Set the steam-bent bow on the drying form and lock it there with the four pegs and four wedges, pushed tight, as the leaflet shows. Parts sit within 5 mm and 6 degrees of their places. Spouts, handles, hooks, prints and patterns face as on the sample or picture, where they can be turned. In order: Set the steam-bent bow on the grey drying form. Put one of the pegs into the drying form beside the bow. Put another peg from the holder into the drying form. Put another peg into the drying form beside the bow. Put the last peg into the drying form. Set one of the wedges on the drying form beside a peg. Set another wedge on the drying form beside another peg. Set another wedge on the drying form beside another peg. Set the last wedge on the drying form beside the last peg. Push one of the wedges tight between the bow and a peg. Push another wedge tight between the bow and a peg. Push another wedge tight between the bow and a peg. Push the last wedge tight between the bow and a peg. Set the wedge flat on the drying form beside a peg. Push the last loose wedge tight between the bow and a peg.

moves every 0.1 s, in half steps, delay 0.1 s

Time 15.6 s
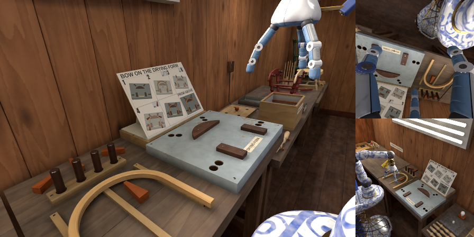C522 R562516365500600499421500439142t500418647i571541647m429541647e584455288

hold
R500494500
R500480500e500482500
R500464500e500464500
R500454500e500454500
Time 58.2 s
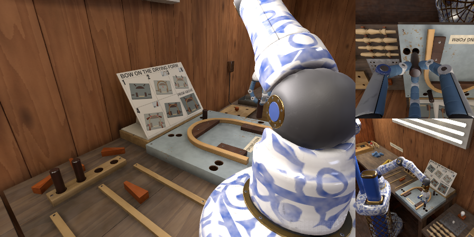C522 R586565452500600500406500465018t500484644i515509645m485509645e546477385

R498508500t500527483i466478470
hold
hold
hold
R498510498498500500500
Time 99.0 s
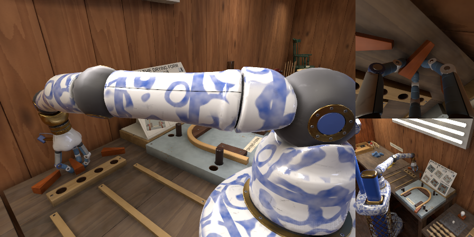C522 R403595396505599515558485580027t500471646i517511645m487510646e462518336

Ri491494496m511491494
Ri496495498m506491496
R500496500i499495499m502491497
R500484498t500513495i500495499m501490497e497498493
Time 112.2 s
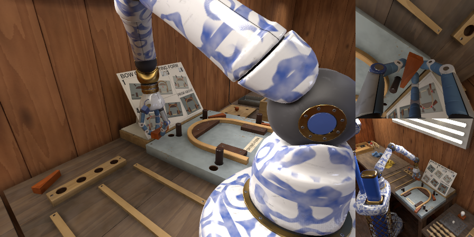C522 R481573412505600499413505548028t500473647i516511644m484511645e489466345

R571520512499464496500
R539530507498480498500
R518530503498492498500
R504520501
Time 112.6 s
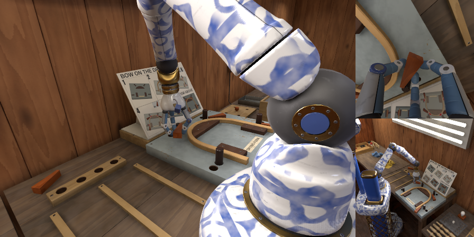C522 R493577414506600499404506527028t500473647i516511644m484511645e492467350

R502508500
hold
R500500500
hold
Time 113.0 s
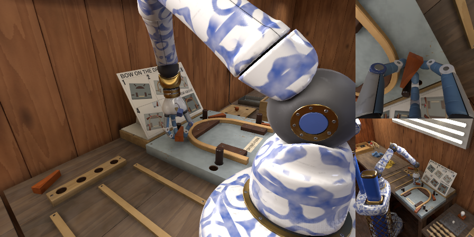C522 R494579414507600499404507527028t500473647i516511644m484511645e491467350

hold
hold
R502508502502502500500
R504516503502506500500
R504524503
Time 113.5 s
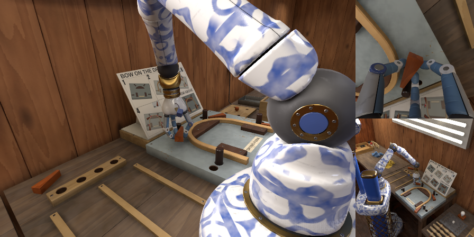C522 R494581414507600499404507528028t500473647i516511644m484511645e491468351

R502528502500504500500
R502524502
R502514500
R500506498
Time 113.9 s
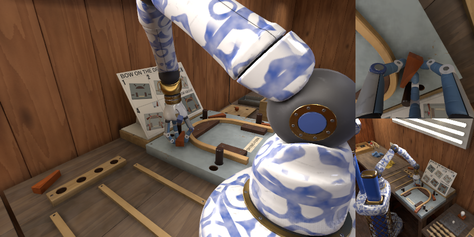C522 R494586415507600499405507530028t500473647i516511644m484511645e490471353

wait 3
R500498500t500508497i500496499m500496499
Rt500499500i499500500m501500500
R500498500i501500500m499500500
Rt500499500i502500500m498501500
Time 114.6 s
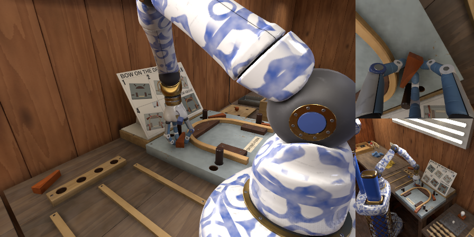C522 R494586415507600499405507530029t500471647i516511645m484511645e490471353

Rt500499500i503501500m497501500
Rt500498500i503501500m497501500
Rt500498499i503501500m497501500
Ri504502501m496502501
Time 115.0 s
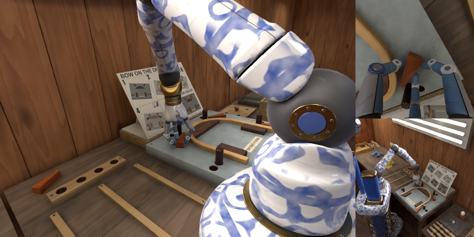C522 R494586415507600499405507530035t500469647i519512645m481512645e490471353

R500496500i506502501m494502501
R500484500t500499500i507503501m493503501
R496470499502500500500m494502501
R483458495i504502501m496502501
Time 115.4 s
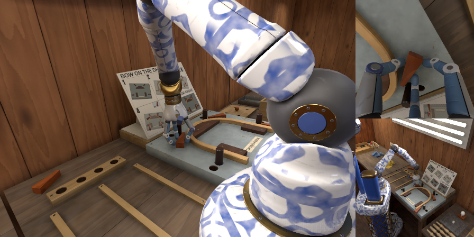C522 R494584415507600499405507530045t500468646i525515646m475515646e491469352

R466454486502500502500i502501501
R437468475501500504500
R413486465501502506500e474500459
R392498457501502506500
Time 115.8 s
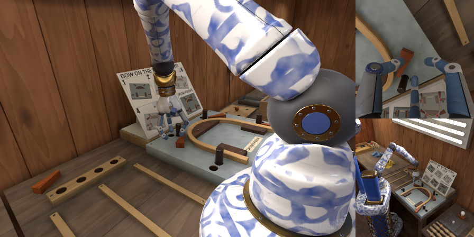C522 R484576411505600501405504531049t500467646i528516647m472516646e489466344

R384500452501500506500
R383502450501500506500
R382502452501502508500
R382502454501502508500
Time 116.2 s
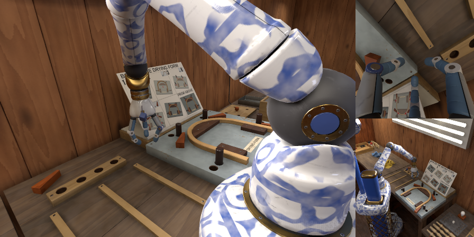C522 R460576401501600502405500532049t500467646i528516647m472516646e482469336

R382500452501500508500e467528468
R384500452501500508500
R382502452501502508500
R384502454501502508500
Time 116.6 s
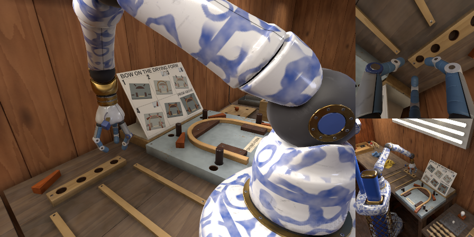C522 R435577391496600502406496532049t500467646i528516647m472516646e475476329

R382502452499500508500
R382502452501500508500
R382502452501502508500e467558488
R384502452501502508500e468564495
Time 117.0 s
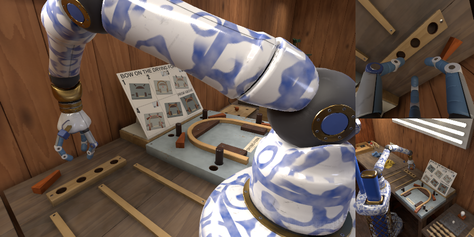C522 R409577381492600503406491533049t500467646i528516647m472516646e468487327

R392504457501500508500e473570504
R412514467501500508500
R437528477499500506500
R461534489
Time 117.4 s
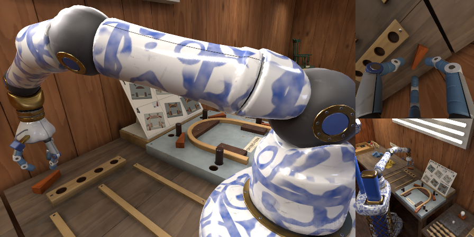C522 R389579372488599504407488534049t500467646i528516647m472516646e463502329

R482532501499500504500
R495518503
R500506502
R500500502
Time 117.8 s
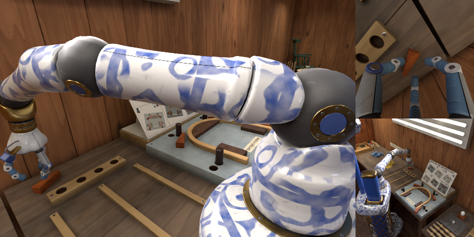C522 R385584372487599503407486534049t500467646i528516647m472516646e462506330

hold
hold
hold
R499512504
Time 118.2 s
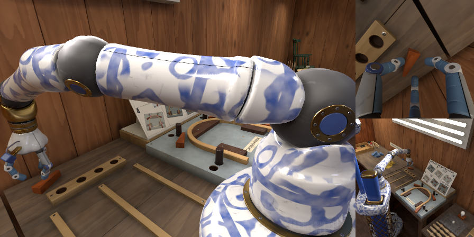C522 R385585372486599503407486534049t500467646i528516647m472516646e463506330

R501524506500500498500
R499536506
R497540506
R497536504
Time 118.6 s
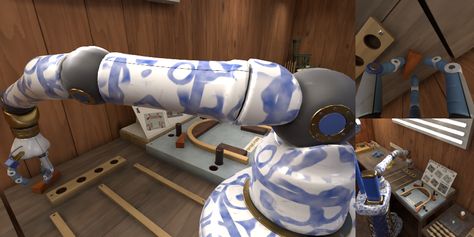C522 R385591373487599503407487534049t500467646i528516647m472516646e462512333

R498528502t500502500i498498500m502499500
R498518502t500504500i496497500m504498500
R498510502t500504500i496497500
Rt500504500i496498500m504498500
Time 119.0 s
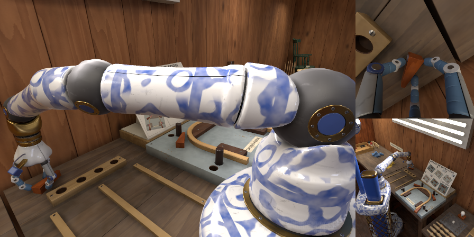C522 R384596374487599503407487534042t500471646i525514647m475515646e462515334

Rt500504500i495498500m504497500
Rt500499500i495498500m504497500
Rt500499500i500499500m504497500
Ri502500500m504497500
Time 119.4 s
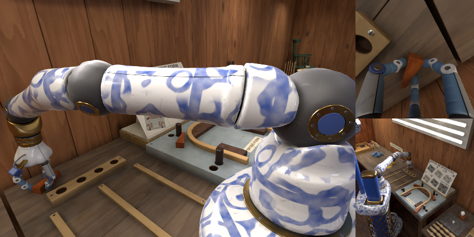C522 R384596373487599503407487534036t500471647i521513647m479512647e462515334

Rt500501500i499499500m501499500
Rt500506498i492495497m504497497
Rt500510497i487493495m509494495
Rt500509497i491494496m508495496
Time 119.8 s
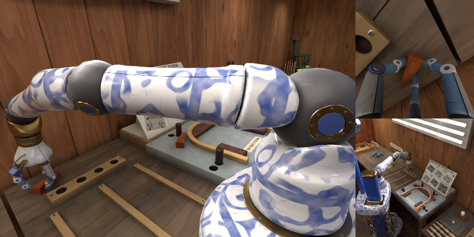C522 R384596373487599503407487534029t500472646i516511645m483511645e462515334

Rt500509497i496495498m505495498
R500496500t500510497i499494499m502495499
R502484498m502494499
R506468499t500510496i499493498m502493498
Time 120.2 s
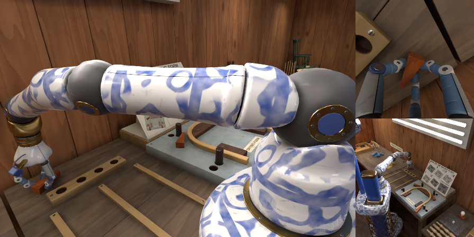C522 R384595373487599503407487534026t500473646i514511645m486510645e462514334

R515440494500496500500t500511496i499492498
R528420491500492500500m502493498
R552422478502482498500i498492498m502492498
R575438466503472496500t500512495i497491497m503491497e529388438
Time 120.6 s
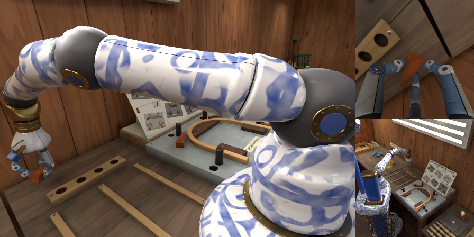C522 R390581371486599503405486528025t500473646i514510645m486510645e464497327

R597456454503462494500
R610472448501456492500i498491497
R615478446501454492500i499491498
R615478444501454492500
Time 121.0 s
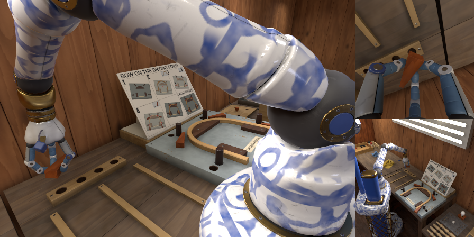C522 R412574361488599500401489498025t500472646i514509644m486509644e475473316

R615476444501452494500m501492497
R615478444501452494500
R615478444499452494500i500491498m500492498e580432483
R611478446499454494500
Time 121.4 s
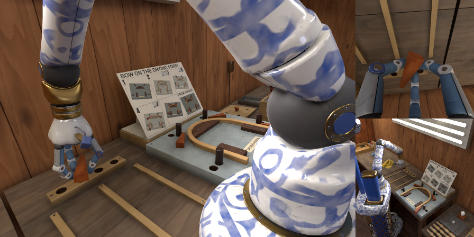C522 R436569349491600498407491464025t500472646i514509645m486509644e492456312

R606480449499456494500
R592482457499460494500
R566486469499472496500
R540492480501482496500
